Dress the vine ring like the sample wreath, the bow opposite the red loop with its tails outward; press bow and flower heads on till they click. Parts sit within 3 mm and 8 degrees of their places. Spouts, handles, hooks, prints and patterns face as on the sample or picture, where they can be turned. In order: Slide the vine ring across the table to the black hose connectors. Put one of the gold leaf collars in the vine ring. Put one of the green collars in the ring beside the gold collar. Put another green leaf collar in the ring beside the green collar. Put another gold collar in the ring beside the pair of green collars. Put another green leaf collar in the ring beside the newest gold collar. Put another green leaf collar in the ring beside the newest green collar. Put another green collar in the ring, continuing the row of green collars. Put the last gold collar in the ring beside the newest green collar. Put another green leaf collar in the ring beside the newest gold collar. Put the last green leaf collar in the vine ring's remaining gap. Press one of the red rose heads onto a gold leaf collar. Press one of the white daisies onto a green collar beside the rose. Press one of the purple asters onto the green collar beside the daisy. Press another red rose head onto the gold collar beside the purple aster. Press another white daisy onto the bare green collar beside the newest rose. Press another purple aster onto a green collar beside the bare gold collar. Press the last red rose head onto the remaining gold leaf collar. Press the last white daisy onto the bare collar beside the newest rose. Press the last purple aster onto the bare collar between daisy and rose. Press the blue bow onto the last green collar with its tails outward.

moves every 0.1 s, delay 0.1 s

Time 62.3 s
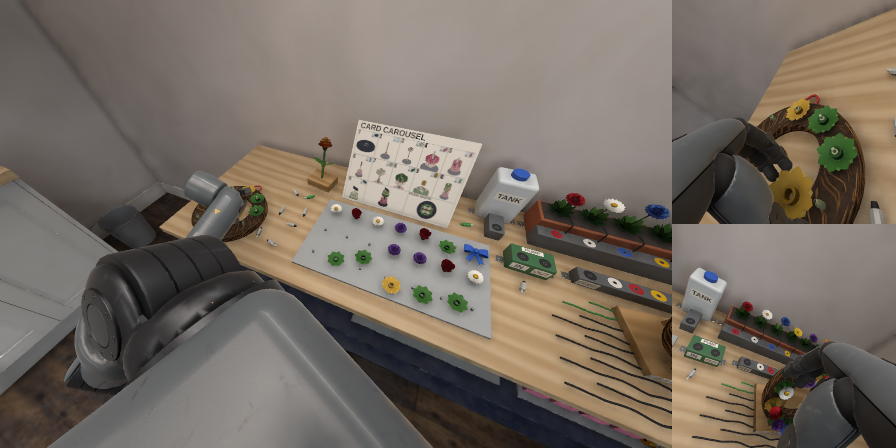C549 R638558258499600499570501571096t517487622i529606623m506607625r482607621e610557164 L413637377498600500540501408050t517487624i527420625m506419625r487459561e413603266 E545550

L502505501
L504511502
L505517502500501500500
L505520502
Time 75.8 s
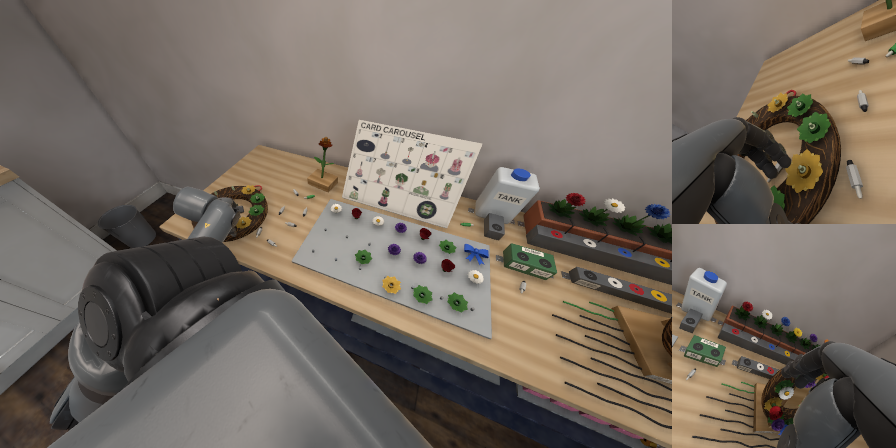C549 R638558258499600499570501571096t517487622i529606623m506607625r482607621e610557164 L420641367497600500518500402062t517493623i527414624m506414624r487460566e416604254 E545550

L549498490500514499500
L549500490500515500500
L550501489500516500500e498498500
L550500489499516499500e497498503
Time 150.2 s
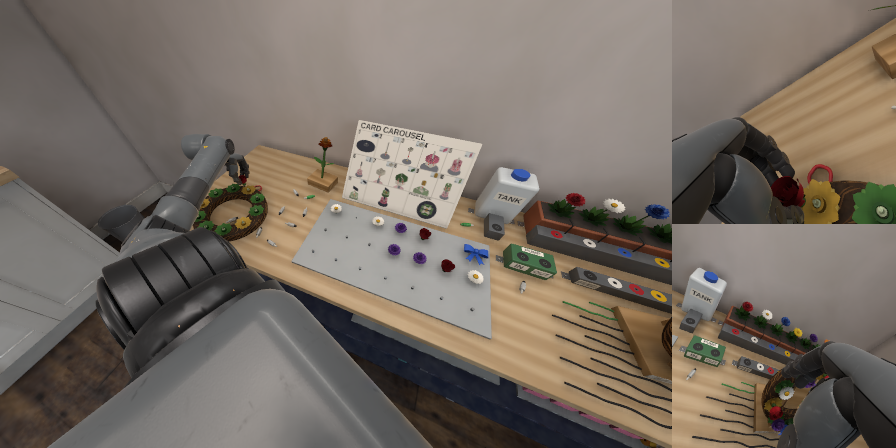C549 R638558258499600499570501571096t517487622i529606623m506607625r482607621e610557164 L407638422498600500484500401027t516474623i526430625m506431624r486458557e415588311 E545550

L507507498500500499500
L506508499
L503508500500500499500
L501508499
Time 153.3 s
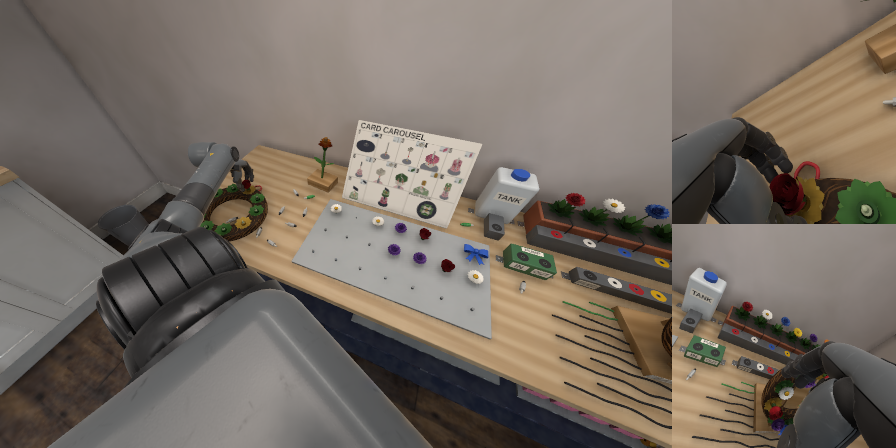C549 R638558258499600499570501571096t517487622i529606623m506607625r482607621e611557164 L409643422500600500484500401044t516483623i526422625m506423624r487459561e417591310 E545550

L502479499
L507472498500501500500r500500502
L521475494500502500500r500500501
L538482489500502500500t500502500i500497500m500497500
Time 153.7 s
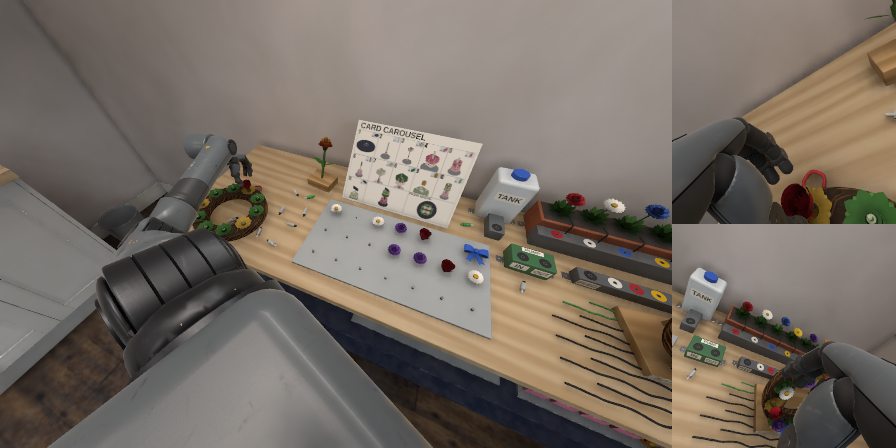C549 R638558258499600499570501571096t517487622i529606623m506607625r482607621e611557164 L410635421500600500484500401043t517483623i526424625m506424624r487460566e414588309 E545550

L547490486500502500500
L550495487500503500500
L550499487499503500500
L550499487499503500500
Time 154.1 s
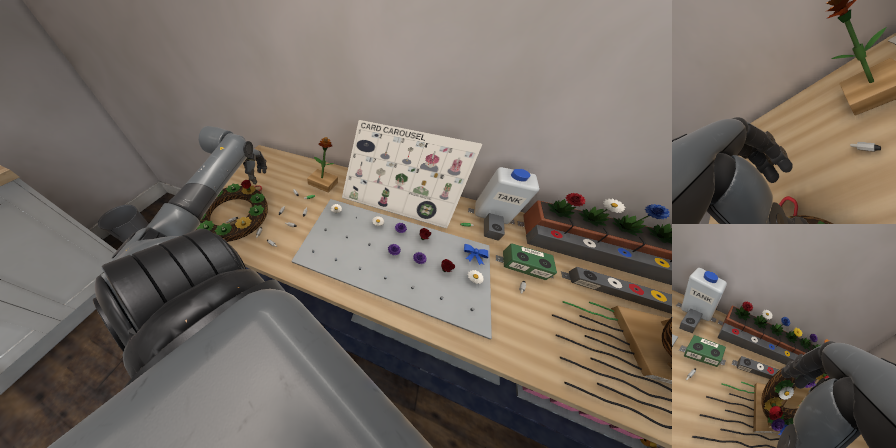C549 R638558258499600499570501571096t517487622i529606623m506607625r482607621e610557164 L432630416499600501480500402047t517485623i526421625m506421624r487460566e413592304 E545550

L550500486499503500500
L551500486500503500500
L550500486500504500500
L551500486500504500500
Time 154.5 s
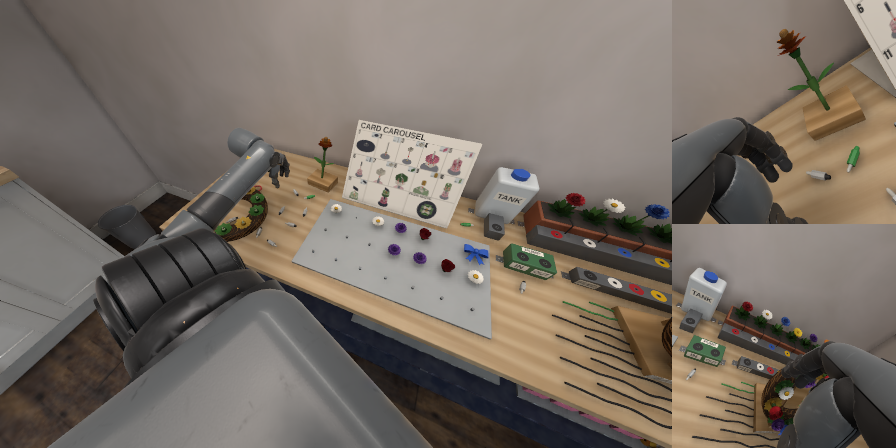C549 R638558258499600499570501571096t517487622i529606623m506607625r482607621e611557164 L454630410499600500476500403048t517485623i526421625m506421624r487460566e417596304 E545550

L550501487499503500500
L550502487499503500500
L549504487500503500500
L549508486500503500500
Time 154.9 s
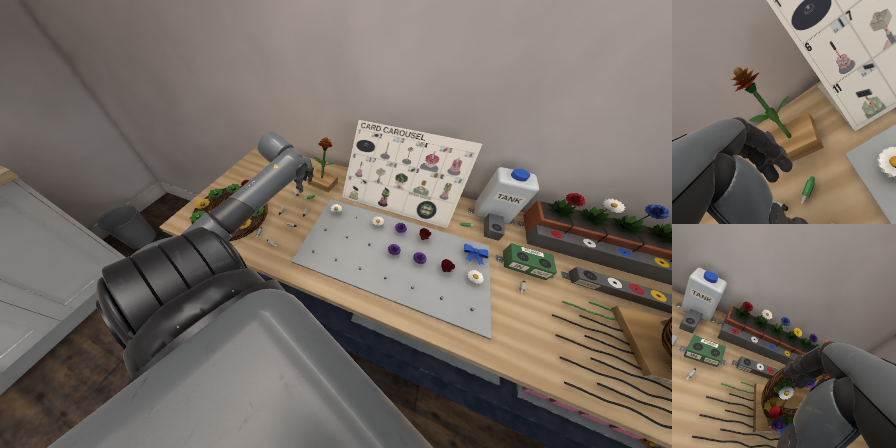C549 R638558258499600499570501571096t517487622i529606623m506607625r482607621e611557164 L476630404498600500471499404048t517485623i526421625m506421624r487460566e423600307 E545550

L546514487500503500500
L543520489500503499500
L532526492500502499500
L519528495500502500500
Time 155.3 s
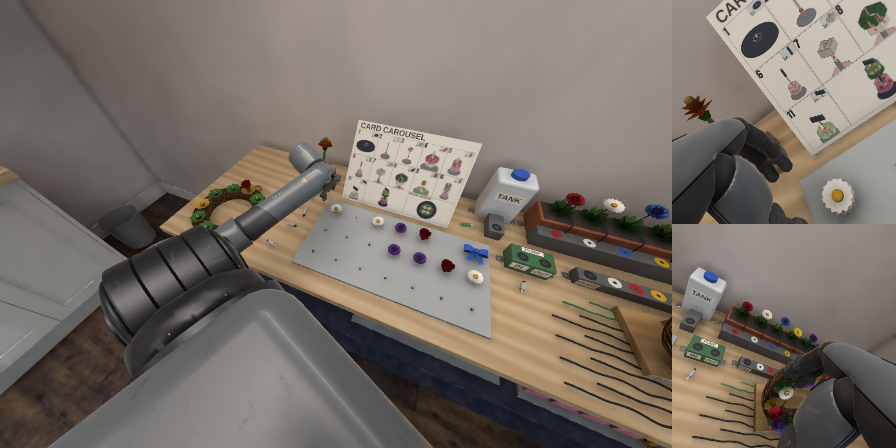C549 R638558258499600499570501571096t517487622i529606623m506607625r482607621e610557164 L495637399499600500467500406048t517485623i526421625m506421624r487460566e430604309 E545550

L509523497
L503515499
L501508499
hold
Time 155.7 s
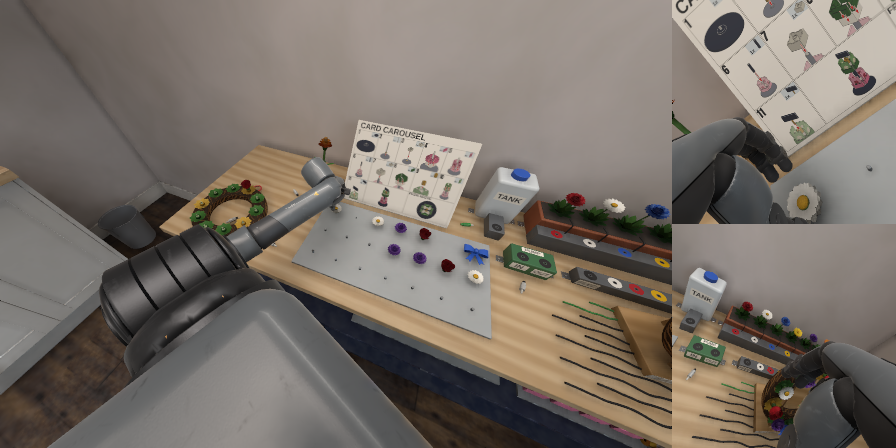C549 R638558258499600499570501571096t517487622i529606623m506607625r482607621e611557164 L499646398498600500466499406048t517485623i526421625m506421624r487460566e433606308 E545550

hold
hold
L500505501
L499512501
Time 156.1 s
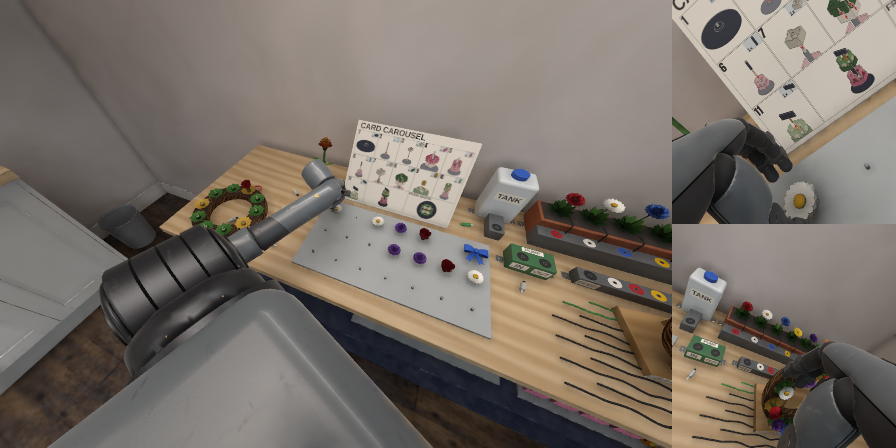C549 R638558258499600499570501571096t517487622i529606623m506607625r482607621e610557164 L499646398498600500466500406048t517485623i526421625m506421624r487460566e432606308 E545550

L500514500
L500514500e500500499
L500508500
hold
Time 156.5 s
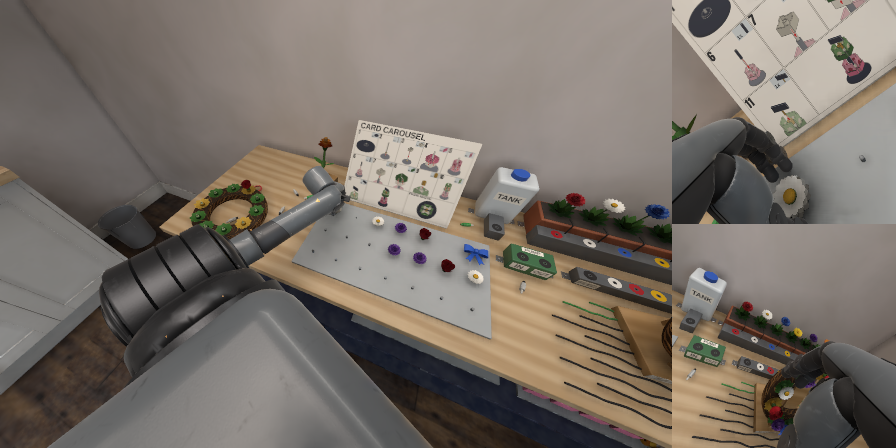C549 R638558258499600499570501571096t517487622i529606623m506607625r482607621e610557164 L499652398498600500465500406048t517485623i526421625m506421624r487460566e433607307 E545550

hold
Lt500497500i500503500m500503500
Lt500491500i499508500m500508500
Lt500499500i500502500m500502500
Lt500495500i500502500m500502500r500500499
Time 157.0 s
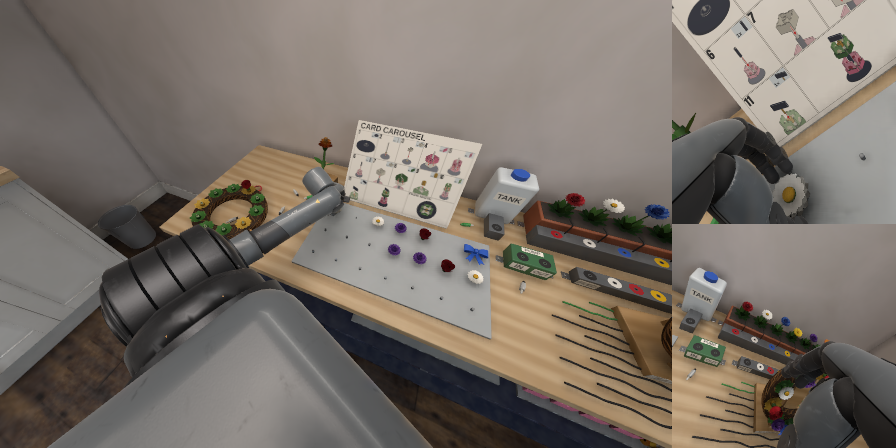C549 R638558258499600499570501571096t517487622i529606623m506607625r482607621e610557164 L499653398498600500466500406038t517480623i526426625m506426624r487460566e433607307 E545550

Lt501489498i500504499m500503499r500500497
Lt501484497i499508499m500507498
Lr500500497
Lt501486497i499508499m500508498r500500497
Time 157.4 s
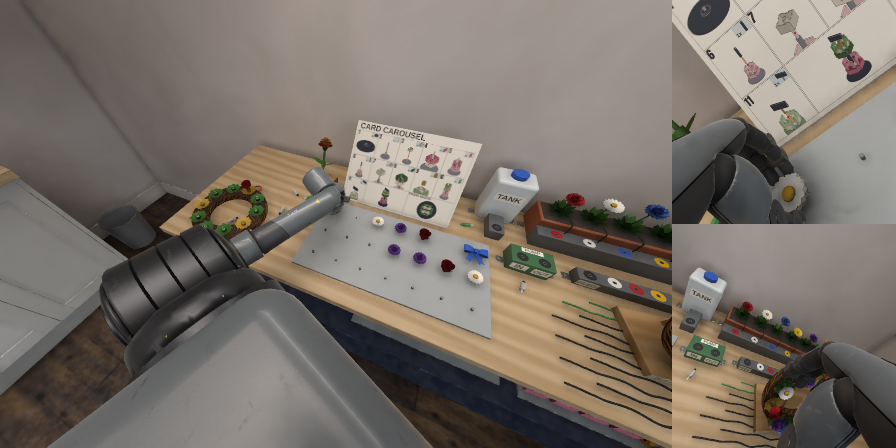C549 R638558258499600499570501571096t517487622i529606623m506607625r482607621e610557164 L499653398498600500466500406035t517478623i526426625m506426624r487460564e433607307 E545550

Lr500500497
Lr500500497
Lr500500497
L500499500
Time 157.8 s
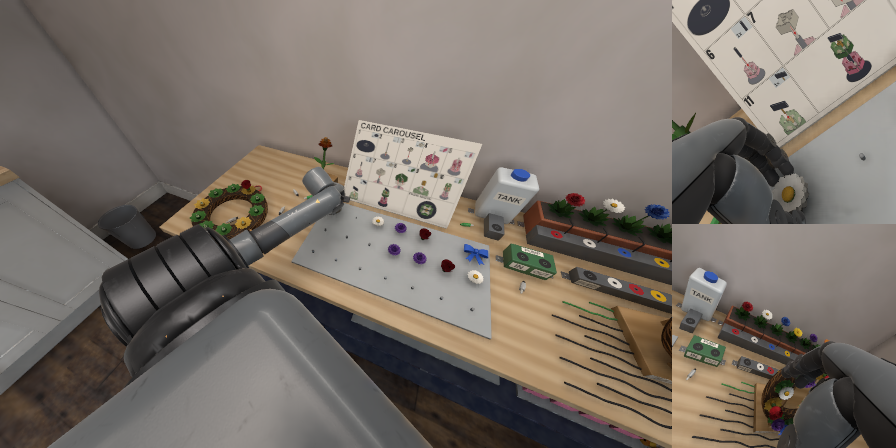C549 R638558258499600499570501571096t517487622i529606623m506607625r482607621e610557164 L499653398498600500466500406035t517478623i526426625m506426624r487460560e433607307 E545550

L500494500
L499487500r500499499
L494478501500498500500
L486471502500497500500
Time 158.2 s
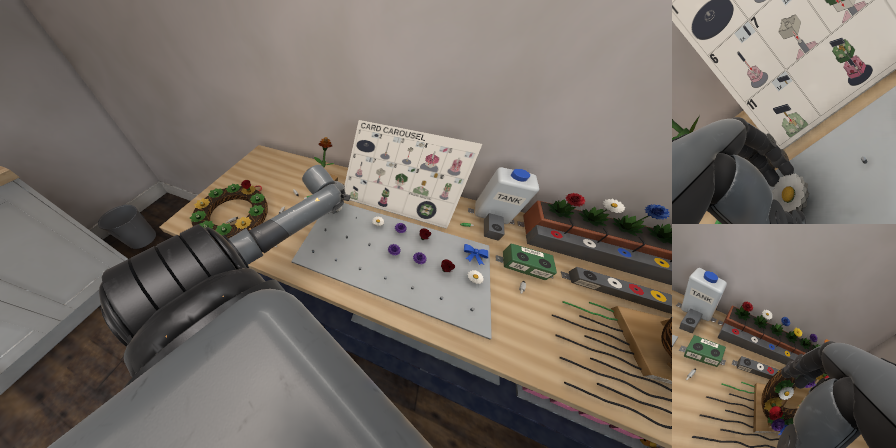C549 R638558258499600499570501571096t517487622i529606623m506607625r482607621e610557164 L498649398498600500466500406035t517478623i526427625m506426624r487459558e432606308 E545550

L472471504500496500500r500499499
L459475505500495500500
L452483507500494500500
L449489508499493500500
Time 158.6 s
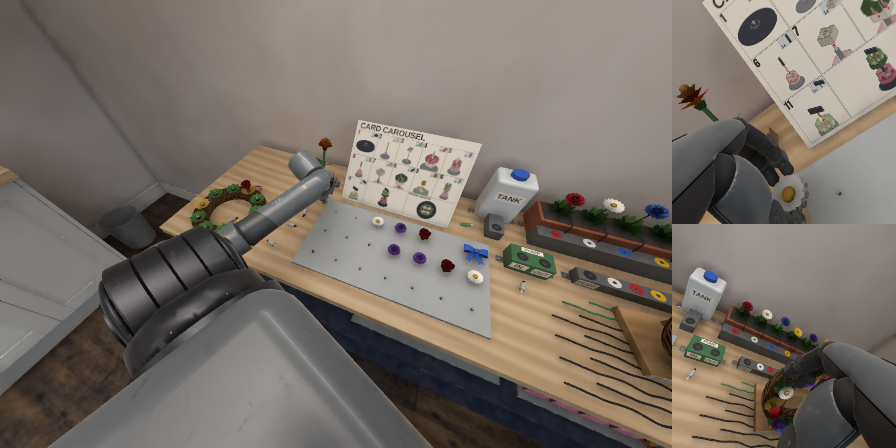C549 R638558258499600499570501571096t517487622i529606623m506607625r482607621e610557164 L487638400499600501471500404035t517478623i526427625m506426624r487458557e426603306 E545550

L447495508499493500500
L448498508500493501500
L448499508500493501500
L448500508500493500500
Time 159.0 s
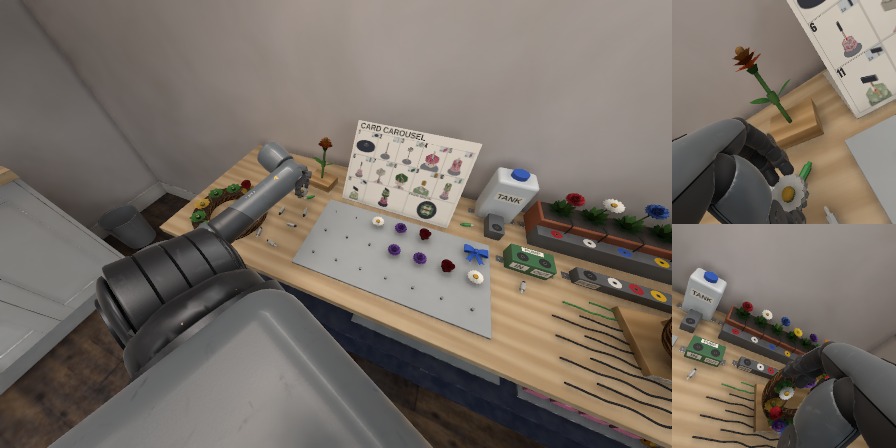C549 R638558258499600499570501571096t517487622i529606623m506607625r482607621e610557164 L465635403498600500482500402035t517478623i526427625m506426624r487458557e418600301 E545550

L447500508500493500500
L447501508500493500500
L448502508500493501500
L449503508500494501500
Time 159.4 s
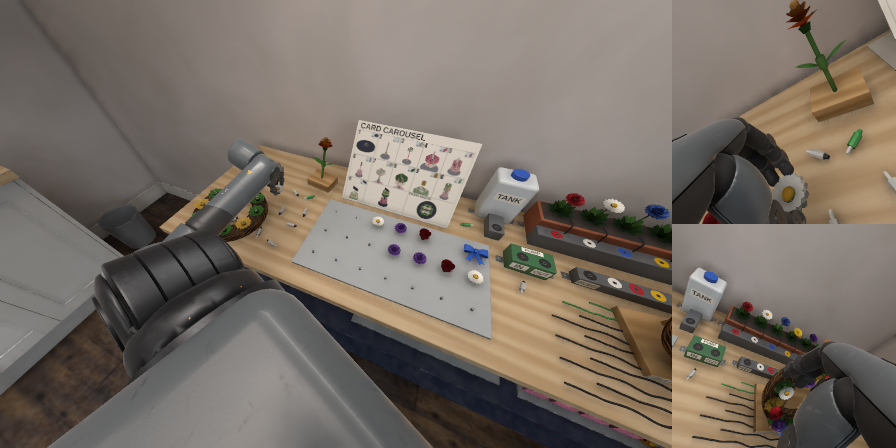C549 R638558258499600499570501571096t517487622i529606623m506607625r482607621e611557164 L442635407499600499492499400035t517478623i526427625m506426624r487458557e414597298 E545550

L456504507500495500500e492492499
L464506506501496500500
L476507503501497501500
L487507502
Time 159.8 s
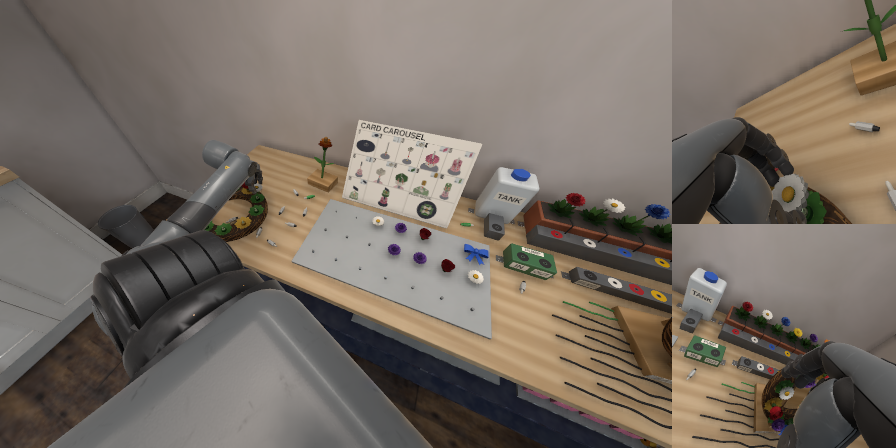C549 R638558258499600499570501571096t517487622i529606623m506607625r482607621e611557164 L421637410499600500500500400035t517478623i526427625m506426624r487458557e411594297 E545550

L494505501
hold
hold
hold
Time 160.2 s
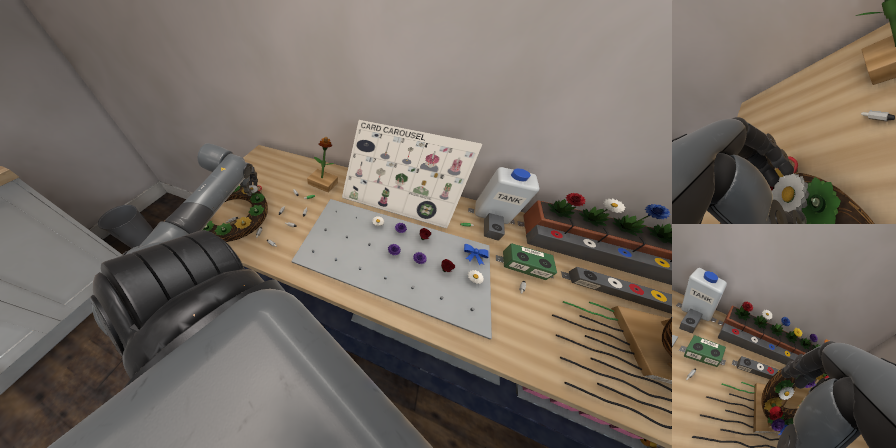C549 R638558258499600499570501571096t517487622i529606623m506607625r482607621e610557164 L419639410498600500501500400035t517478623i526427625m506426624r487458557e411594297 E545550

L504503499499499500500
L508506499499498499500
L507508500
L503509500500499500500
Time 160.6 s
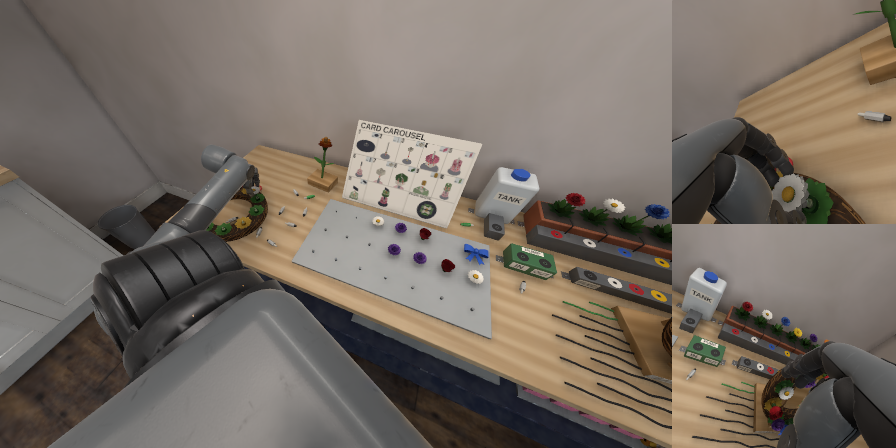C549 R638558258499600499570501571096t517487622i529606623m506607625r482607621e610557164 L421641410499600499502499400035t517478623i526427625m506426624r487458557e412595297 E545550

L501508500500499500500
L500506500
L500503500
hold
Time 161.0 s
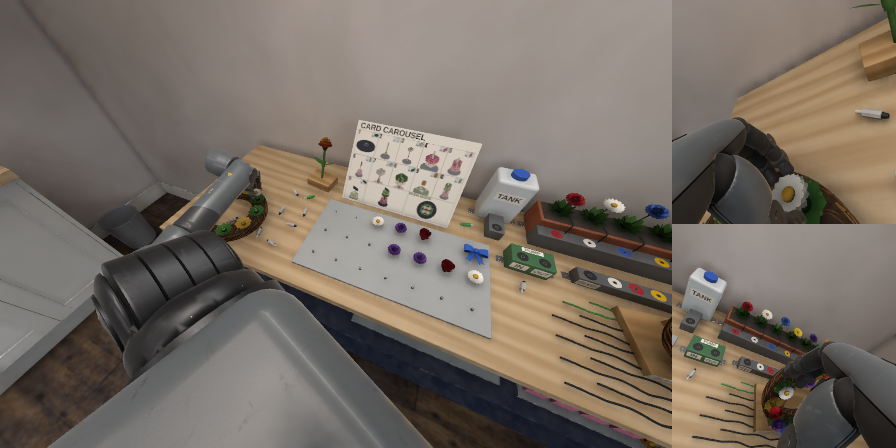C549 R638558258499600499570501571096t517487622i529606623m506607625r482607621e611557164 L421643410499600499503499400035t517478623i526427625m506426624r487458557e413596297 E545550

hold
L500503500t503482496i499510498m500509498r500499500
L500505500t503474493i499514497m500513497
L500507500t503473492m500513496
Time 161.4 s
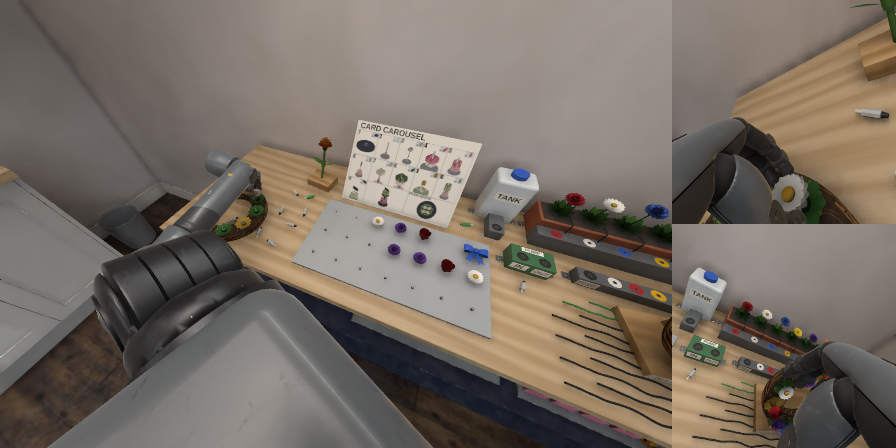C549 R638558258499600499570501571096t517487622i529606623m506607625r482607621e610557164 L421643410499600499503499400034t517478623i526427625m506427624r486457557e413596297 E545550

L500509500t503472492i499514497m500513496
L500510500
L500509500
hold
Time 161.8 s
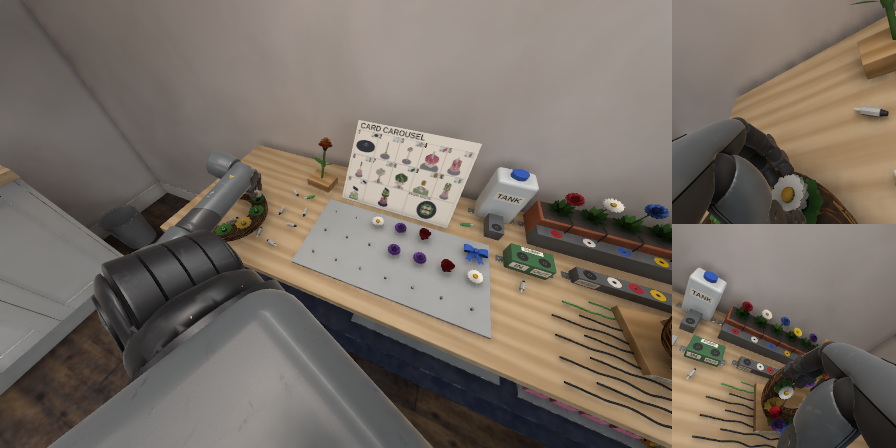C549 R638558258499600500570501571096t517487622i529606623m506607625r482607621e610557165 L421645411499600500503500400034t516478623i526428624m506427624r486457557e413597298 E545550

L499509500
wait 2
L499506500
L499503500
L500501500
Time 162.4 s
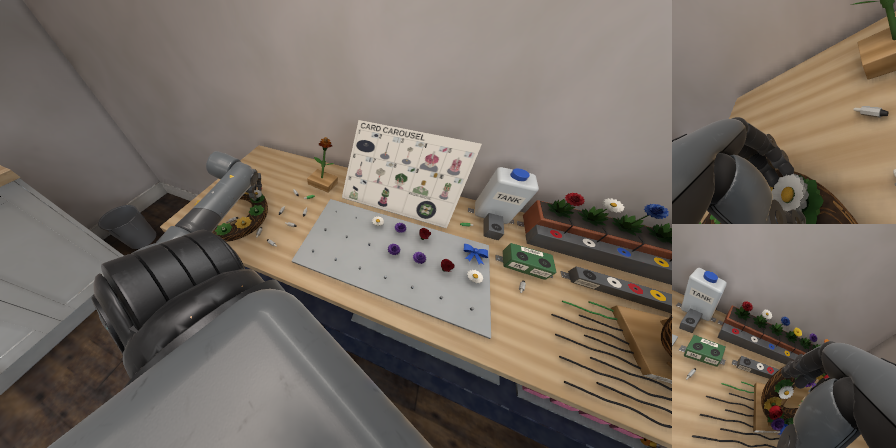C549 R638558258499600499570501571096t517487622i529606623m506607625r482607621e610557165 L421645410499600500503500400034t516478623i526428624m506427624r486457557e413597298 E545550

L500500500t503478495i499510498m500510498
Lt501493498i500504499m500503499
L500499500t500501500i500499500m500499500
Lt500501500i500499500
Lt500502500i500498500m500499500
Lt500502500i500498500m500498500
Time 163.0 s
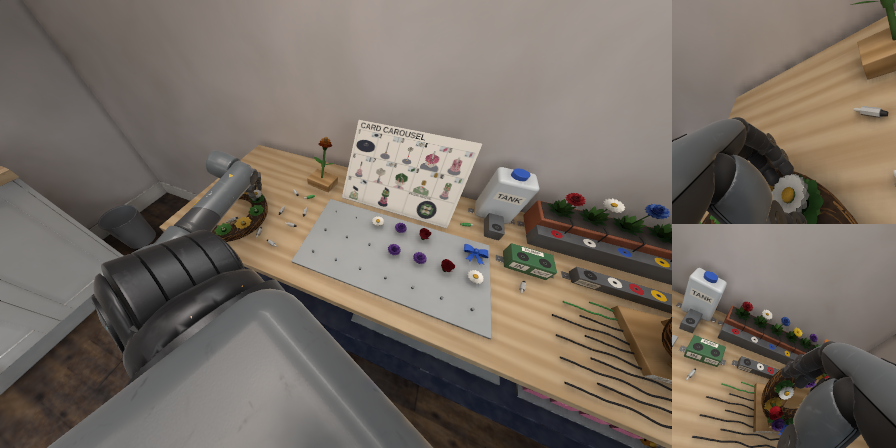C549 R638558258499600499570501571096t517487622i529606623m506607625r482607621e611557164 L421644410499600499503499400038t516480623i526425625m506425624r486457557e413597297 E545550

Lt500504500i500496500m500496500
Lt500503500i500498500
L500499500t500503500m500499500r500502504
L500494499r500502506
L502489498t501501500r500502507
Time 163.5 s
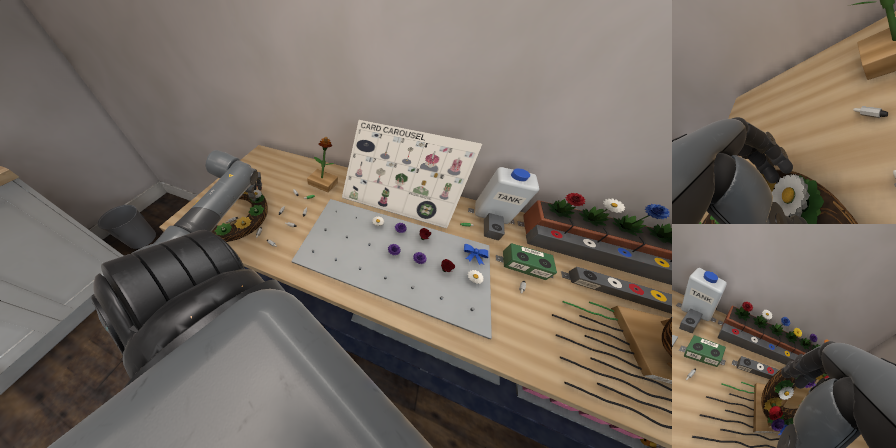C549 R638558258499600499570501571096t517487622i529606623m506607625r482607621e610557164 L421644410499600499503499400045t516484623i526423625m506422624r487458558e413597297 E545550

L512486494500501500500i500499500r500501505
L523485489500502500500r500500504
L535488483500503500500r500500502
L543493480500503500500t500501500i500499500m500499500
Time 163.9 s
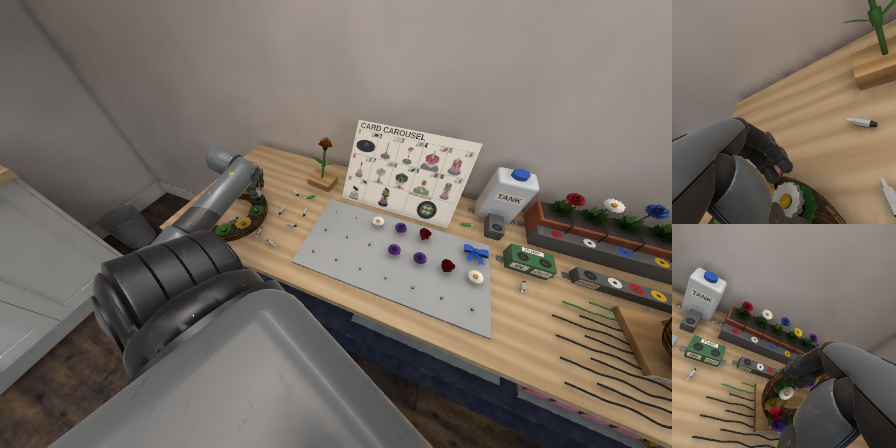C549 R638558258499600499570501571096t517487622i529606623m506607625r482607621e611557164 L428638406499600499501499400046t517484623i526422625m506422624r487460566e412597294 E545550

L546496478500503500500
L547498478499504500500
L547499478499504500500
L548500478500504500500e505506496
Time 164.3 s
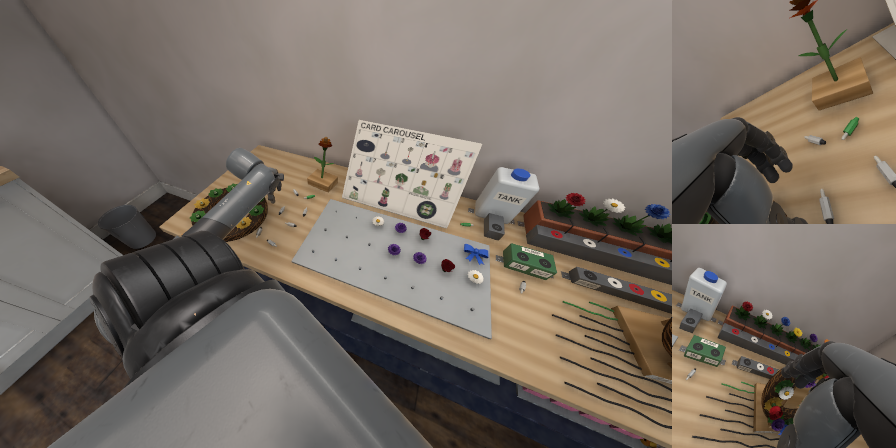C549 R638558258499600499570501571096t517487622i529606623m506607625r482607621e610557164 L446636398498600500497499400047t517485623i526421625m506421624r487460566e413600291 E545550

L547500478500505499500
L547500477499505499500
L547500477499505500500
L547500478500505500500
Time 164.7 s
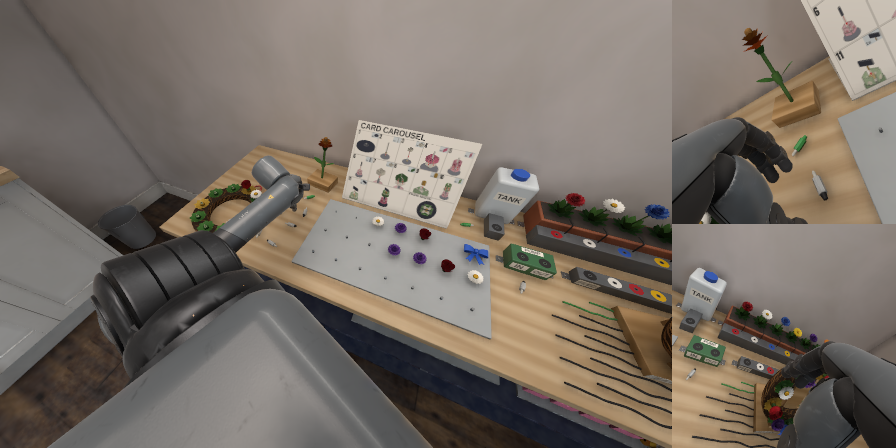C549 R638558258499600499570501571096t517487622i529606623m506607625r482607621e611557164 L467636389499600500490499400047t517485623i526421625m506421624r487460566e417603290 E545550

L548500478500505500500
L548500478500505500500
L547500478500505500500
L546500478500505499500
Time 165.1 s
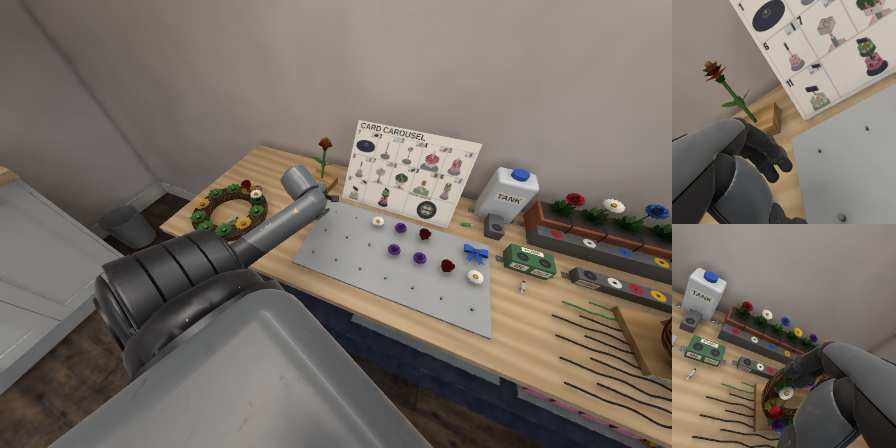C549 R638558258499600499570501571096t517487622i529606623m506607625r482607621e610557164 L488636379498600500483500401047t517485623i526421625m506421624r487460566e422607292 E545550

L547500478500505499500e518508512
L548500477499504500500e521508514
L547500478499504500500
L547501479500505500500
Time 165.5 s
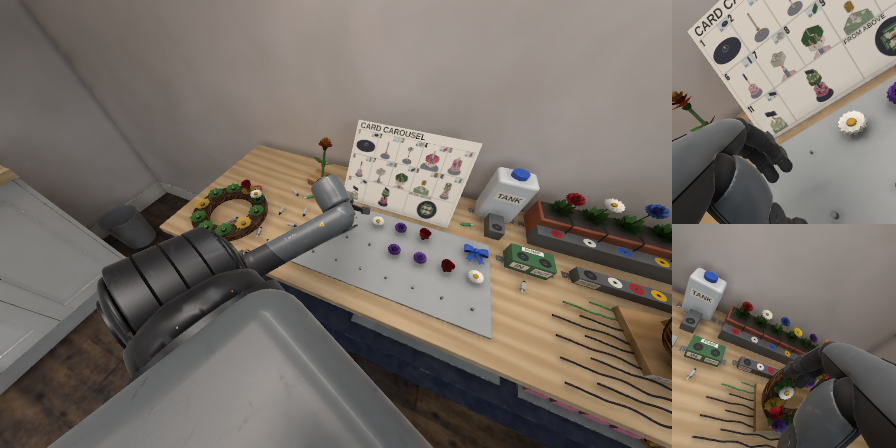C549 R638558258499600499570501571096t517487622i529606623m506607625r482607621e611557164 L508636370498600500477500403047t517485623i526421625m506421624r487460566e431611297 E545550

L547502478500505500500
L546502478500504499500
L546505478500503499500
L544509479500503500500
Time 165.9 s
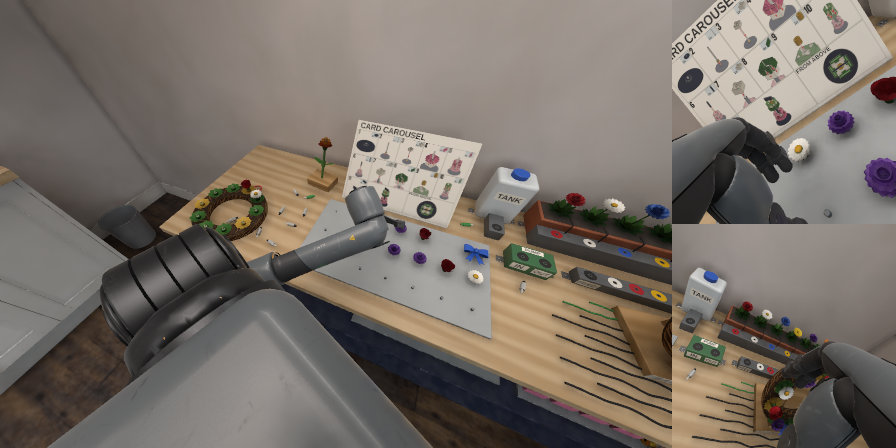C549 R638558258499600499570501571096t517487622i529606623m506607625r482607621e610557164 L529637360499600500470500405047t517485623i526421625m506421624r487460566e443615301 E545550

L537513483500503500500
L528516487e517502502
L516515492500502500500
L506512497
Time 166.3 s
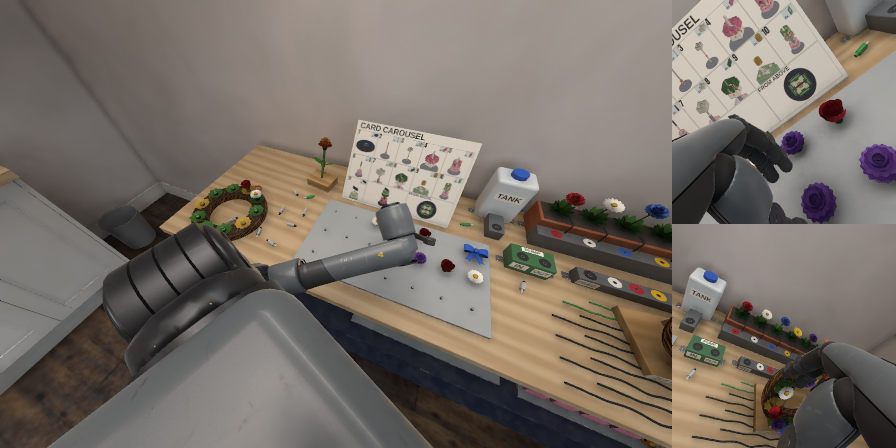C549 R638558258499600499570501571096t517487622i529606623m506607625r482607621e610557164 L546643352498600501467500406047t517485623i526421625m506421624r487460566e455617303 E545550

L501508499
hold
hold
hold
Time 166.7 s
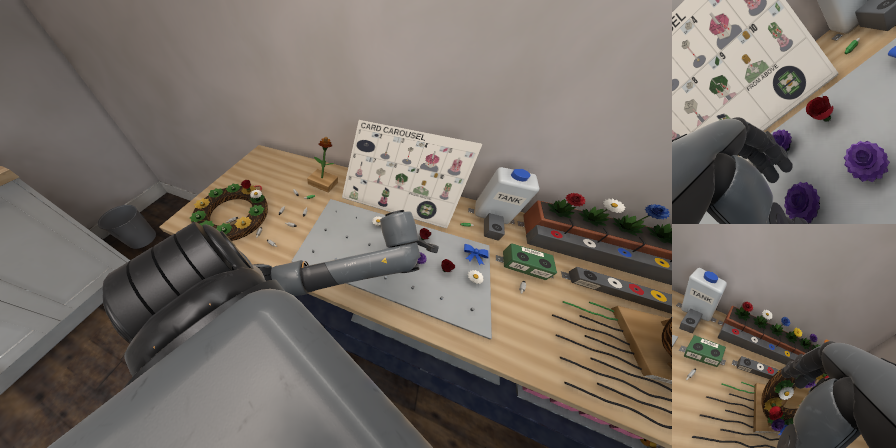C549 R638558258499600499570501571096t517487622i529606623m506607625r482607621e611557164 L547646352498600501466500406047t517485623i526421625m506421624r487460566e455617302 E545550

L500506500
L500512500
L500514500
L500513500
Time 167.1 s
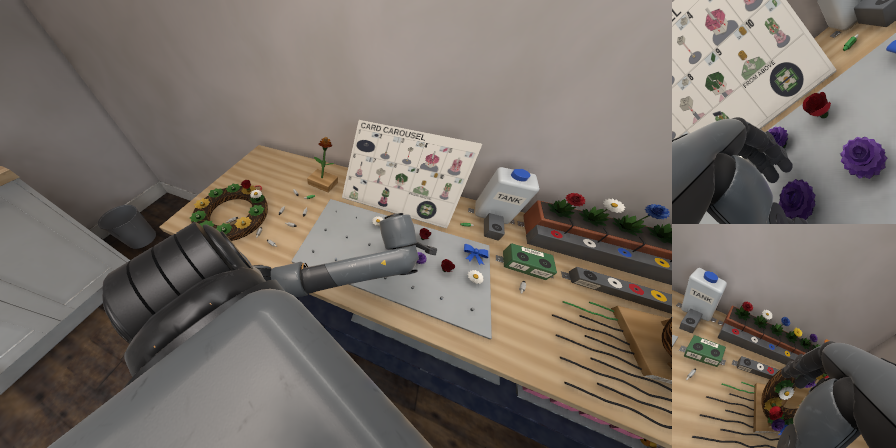C549 R638558258499600499570501571096t517487622i529606623m506607625r482607621e610557164 L547649352498600501466500406047t517485623i526421625m506421624r487460566e455617302 E545550

L500508500
L500503500
hold
Lt500497500i500503500m500503500
Lt500491500i499508500m500508500
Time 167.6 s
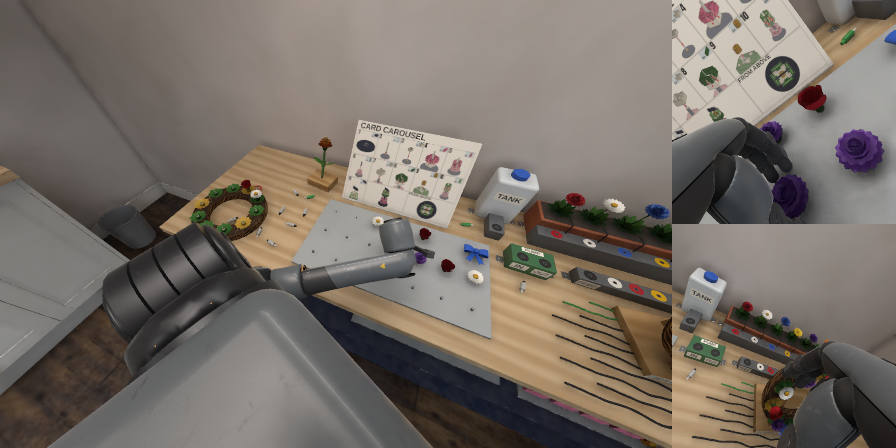C549 R638558258499600499570501571096t517487622i529606623m506607625r482607621e610557164 L547652352498600501465500406047t517485623i526421625m506421624r487460566e454618301 E545550

Lt500498500i500501500m500501500
Lt500494500i500502500m500502500r500500499
Lt501488498i500504499m500504498r500500497
Lt501484497i499507499m500507498
